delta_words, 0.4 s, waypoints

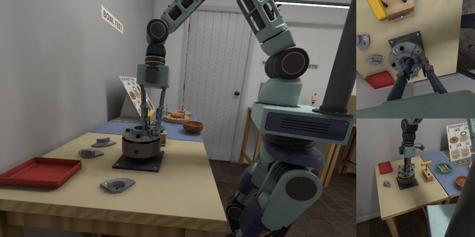R -76 141 501, 0 99 -14, 100 0 -4, 28. Base. Camera 268, 2 22 97, 100 -8 0

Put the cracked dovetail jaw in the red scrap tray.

R down 6 ccw 1 B500500500
